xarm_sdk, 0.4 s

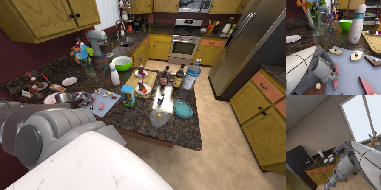R 441 -393 668, 89 20 -42, 27 -95 13, 104, tips 9 -10 133, 25 112 135, 7 113 135, -11 113 131. L 216 815 37, 48 -29 -83, -51 -86 0, 10, tips 16 -32 134, 16 -70 136, 6 -47 80, -11 -43 71. Base. Head 43 45. Camera 110 57 700, 51 48 -71, 69 -73 0
right.set_servo_cartesian([441.4, -393.0, 668.1, 162.8, -64.2, 31.6])
right.set_gripper_position(850)
right.move_thumb(8.8, -10.0, 133.1)
right.move_index(24.9, 112.2, 134.9)
right.move_middle(6.5, 112.7, 135.3)
right.move_ring(-11.4, 113.1, 131.3)
left.set_servo_cartesian([216.2, 815.2, 37.4, 179.7, -34.2, -30.2])
left.set_gripper_position(79)
left.move_thumb(15.5, -32.4, 134.5)
left.move_index(16.4, -69.8, 136.1)
left.move_middle(6.4, -46.8, 80.3)
left.move_ring(-10.8, -43.4, 71.2)
base.move(0.0, 0.0, 0.0)
head.move(43.4, 45.4)

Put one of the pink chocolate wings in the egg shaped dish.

right.set_servo_cartesian([441.3, -393.5, 667.9, 162.9, -64.2, 31.6])
left.set_servo_cartesian([215.9, 814.9, 35.7, 179.7, -34.1, -30.1])
left.set_gripper_position(0)
left.move_thumb(16.6, -37.6, 134.5)
left.move_index(17.6, -60.7, 135.2)
left.move_middle(6.2, -46.8, 80.4)
left.move_ring(-10.7, -43.4, 71.3)
base.move(0.0, -0.1, 0.0)
head.move(43.3, 45.4)
